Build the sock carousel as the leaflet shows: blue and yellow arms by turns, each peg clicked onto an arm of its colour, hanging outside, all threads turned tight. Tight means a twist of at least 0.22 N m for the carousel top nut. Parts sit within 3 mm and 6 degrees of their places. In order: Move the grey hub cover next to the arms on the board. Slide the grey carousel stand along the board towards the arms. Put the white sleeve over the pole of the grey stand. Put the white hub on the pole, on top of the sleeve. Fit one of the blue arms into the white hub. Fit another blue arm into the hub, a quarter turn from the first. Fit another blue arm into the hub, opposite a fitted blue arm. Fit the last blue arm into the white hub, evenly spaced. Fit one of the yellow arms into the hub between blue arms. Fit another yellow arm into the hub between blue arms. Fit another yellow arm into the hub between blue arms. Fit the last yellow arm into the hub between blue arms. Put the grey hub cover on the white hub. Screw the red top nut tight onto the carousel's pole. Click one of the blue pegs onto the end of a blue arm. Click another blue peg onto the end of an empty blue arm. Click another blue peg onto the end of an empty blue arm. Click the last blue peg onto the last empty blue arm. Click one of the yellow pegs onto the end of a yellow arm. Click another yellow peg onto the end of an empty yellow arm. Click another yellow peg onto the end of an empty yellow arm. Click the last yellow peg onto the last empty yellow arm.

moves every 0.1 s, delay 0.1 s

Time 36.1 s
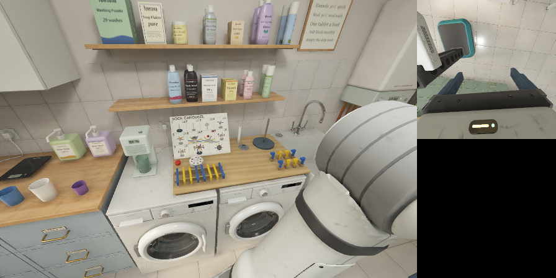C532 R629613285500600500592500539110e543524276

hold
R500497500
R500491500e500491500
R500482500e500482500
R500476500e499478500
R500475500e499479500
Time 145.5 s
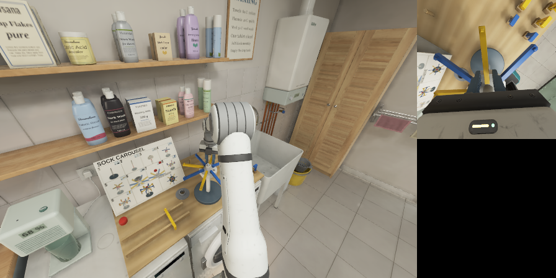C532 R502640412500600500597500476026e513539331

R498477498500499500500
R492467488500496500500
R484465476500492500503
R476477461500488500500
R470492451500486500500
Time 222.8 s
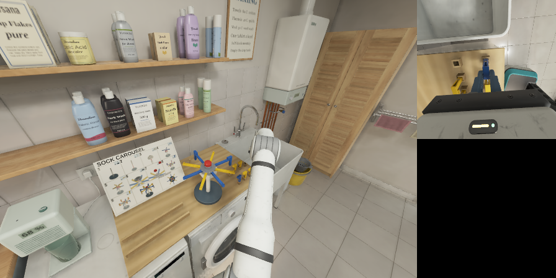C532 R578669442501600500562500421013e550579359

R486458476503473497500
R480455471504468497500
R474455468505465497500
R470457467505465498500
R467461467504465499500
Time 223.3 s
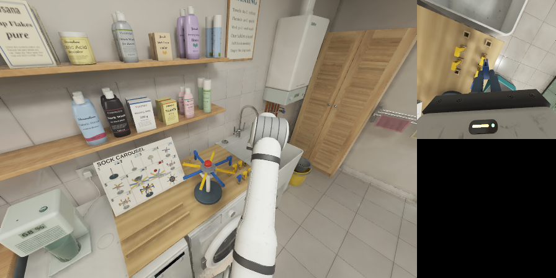C532 R570647429504599509592500462013e542552342

R463464468503465500500
R460467468503465500500
R458469467503466501500
R455472467502466501500
R453474468502466501500
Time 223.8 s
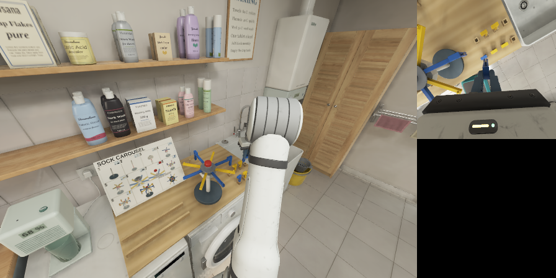C532 R549628411496598517596499526013e532532319

R450477468501467502500
R449479468500467502500
R448482469500467502500
R447485470500468502500
R446488470499468501500
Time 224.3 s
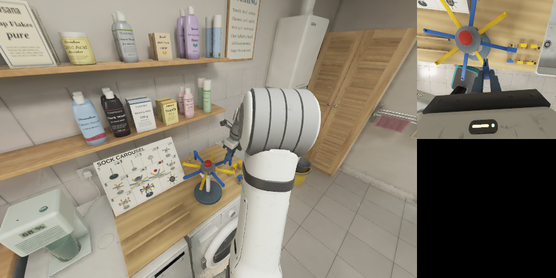C532 R523616393484598514562499578013e523525300

R445490471499468500500
R444493473499468500500
R443497474499467499500
R442502478499467498500
R443508483500468497500
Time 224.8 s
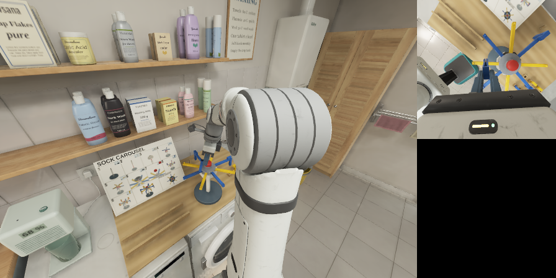C532 R493612377480598502506499600013e518523290

R448517492501470495500
R456525501501473493500
R472532514502479492500
R487535524504486492500
R499529523504492494500
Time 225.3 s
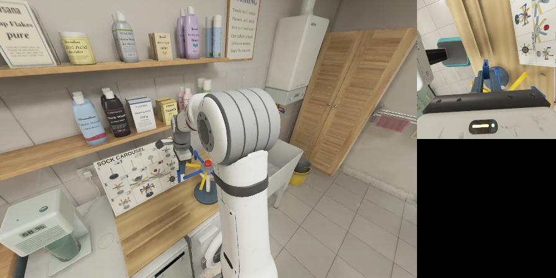C532 R469622375493600496455501589013e508526301

R504520518503497496500
R504514510
R502510504
R500505500
hold
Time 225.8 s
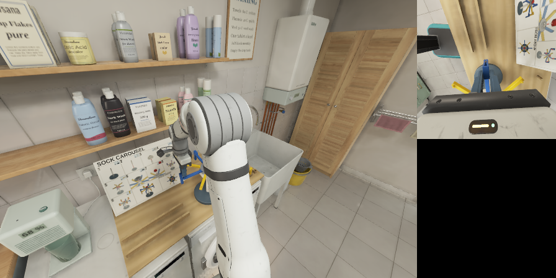C532 R470633383500600500449500586013e504530310

hold
hold
R501505500
R502510499501499500500
R502514500
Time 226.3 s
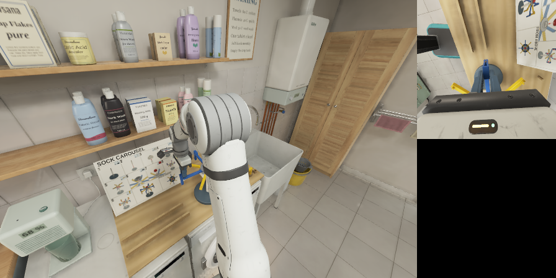C532 R470635383500600500449500586013e503530310

R501513500
R501512500
hold
hold
hold
R501501500
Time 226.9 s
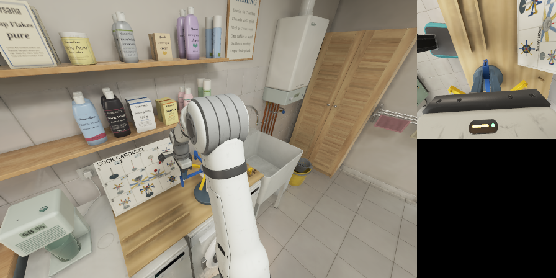C531 R470638383499600501448499586013e503530312

R501496500
R501496500
hold
R501498500
hold
R501499500
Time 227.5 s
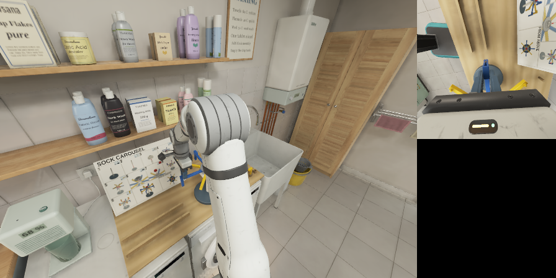C532 R470637383500600500448500586013e503530311

R501504500
R501508500500500500515
R501507500
hold
hold
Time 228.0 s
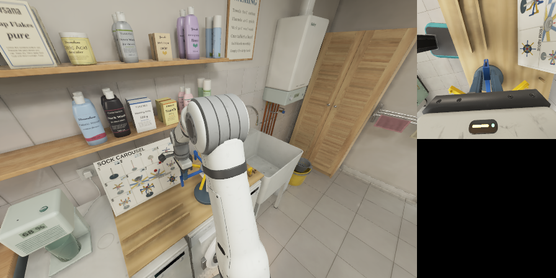C532 R470639383499600500448500585022e503530312

hold
hold
hold
hold
hold
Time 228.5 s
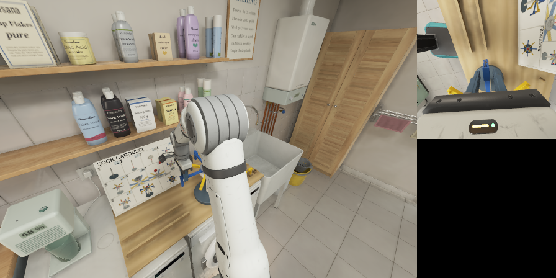C532 R470639383500600500448500586028e503531312

R501490500
R504479502498500502500
R518472504495499508500
R533471507492498513500
R546474509490497515500
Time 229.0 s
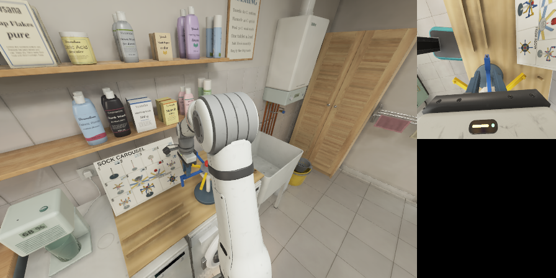C532 R476630384492600495447500585028e507529310

R554480510490497514500
R558489511492497512500
R560496511493497510500
R561503512494497508500
R560509513495498506500
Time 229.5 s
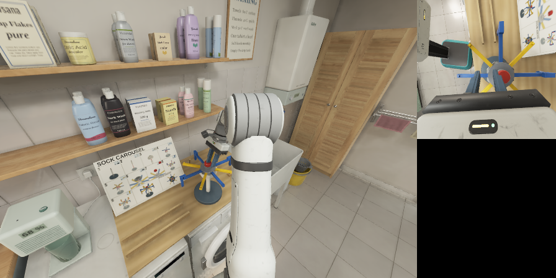C532 R505623390469593479443499582028e520531316

R558516515496498504500
R556522516497498503500
R552529519498499502500
R547536522499499500500
R539543526
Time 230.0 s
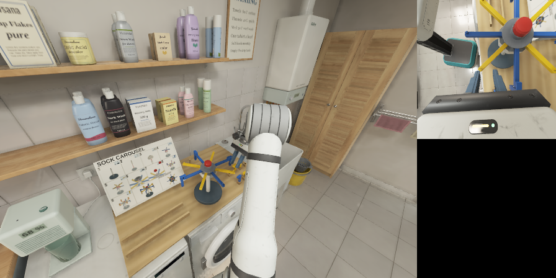C532 R536634399463589473440500580028e535541332

R530548529502499497500
R518551530503499496500
R508550529504500495500
R500540523504500495500
R496526516503500496500
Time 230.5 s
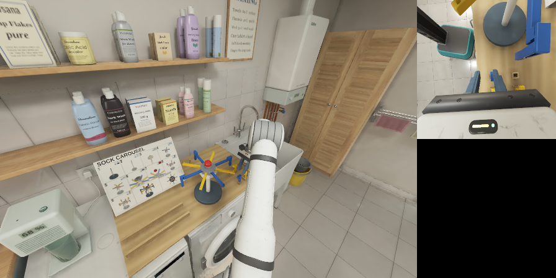C532 R548659414468591475439500579028e543560349

R496512508
R498504503
hold
R500500500
R500501500
R500508500
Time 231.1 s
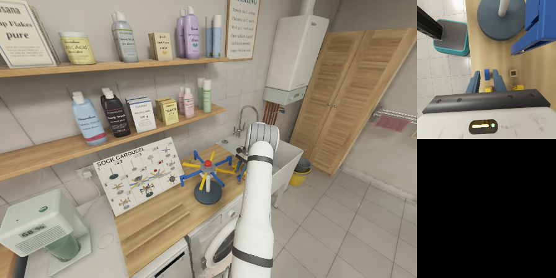C532 R547664417470593477439500579028e543564353

R500516500
R500519500
R500518500
R500511500
hold
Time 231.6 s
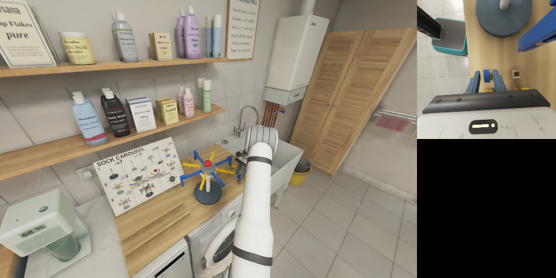C532 R547672417470593477439500579028e543568355

hold
R500499500500500500472
hold
hold
hold
hold
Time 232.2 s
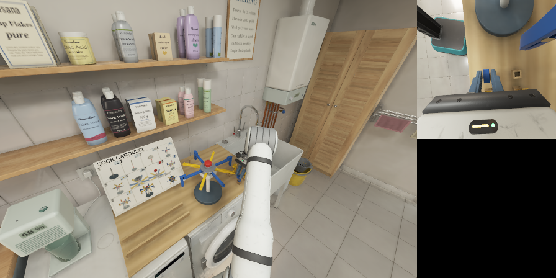C532 R547673417470593477439500579015e543569356

hold
hold
hold
R500490500
R501477499500501500500
R501465493501510498500
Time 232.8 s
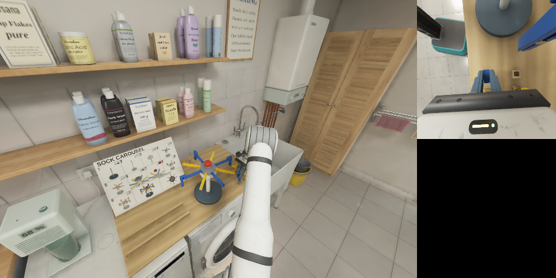C532 R547670417470593477439500579013e543568355

R501458486502520497500
R500451479502529497500
R498449473501535496500
R494451467501539496500
R490455462500541496500
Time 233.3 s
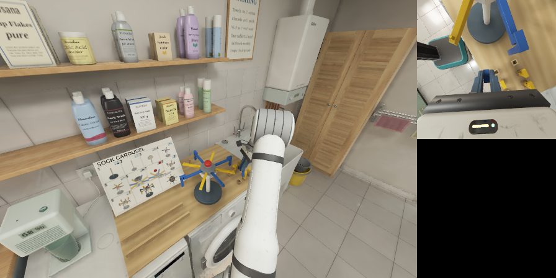C532 R546646407469595495484500599013e540546337

R486462459499542497500
R481470457499542499500
R474478455500541500500
R468485454500540501500
R462494459502535503500
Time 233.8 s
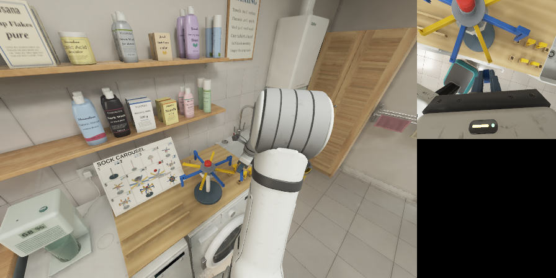C532 R535629383478596518559499581013e529525301

R460501467504529505500
R465505479504520505500
R473506490504511504500
R486507498
R496508501
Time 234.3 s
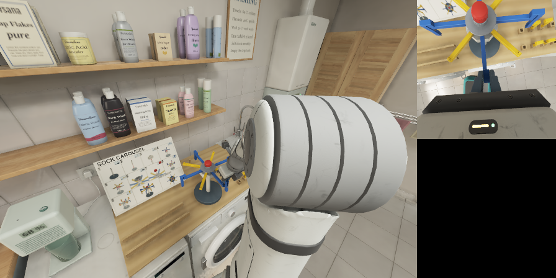C532 R518631371481593532586499551013e521521278

hold
R500502500
hold
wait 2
R500499500
R500501500
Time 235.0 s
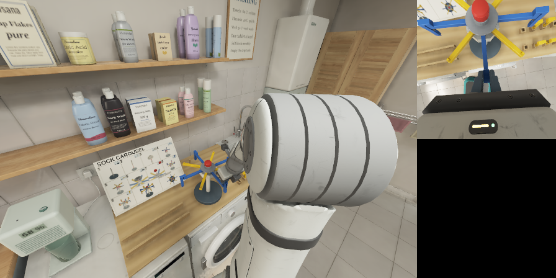C532 R517633371481593532586500551013e521521279

R499505500
R499509500
R500511500
R500511500
R500513500
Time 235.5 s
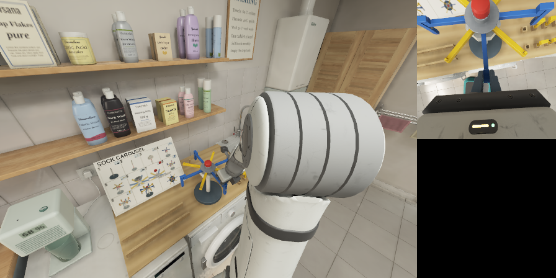C531 R517636371481593533586500552013e522521282

R500514500
hold
hold
R500505500
R500502500
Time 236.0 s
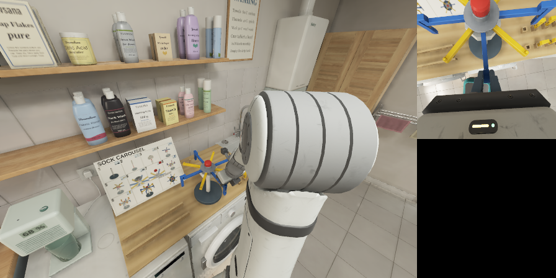C531 R517637371480592534586500551013e522521283

R500499500
R500496500
R500496500
hold
hold
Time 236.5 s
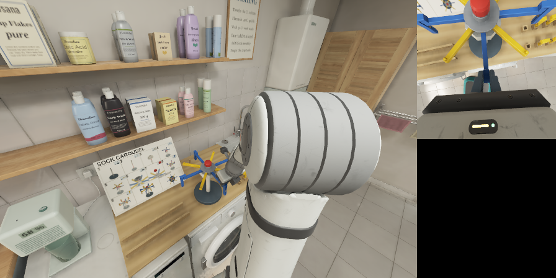C532 R517636371481593532586500552013e522521282

R500502500
R501507500501500500515
R501507500
hold
R500504501499500500500
hold
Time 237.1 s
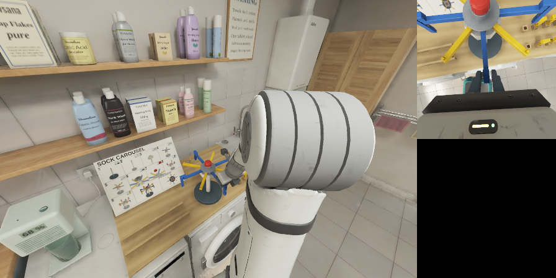C532 R517638371481593533586500551027e522522284

hold
hold
hold
hold
R502491497500499500500
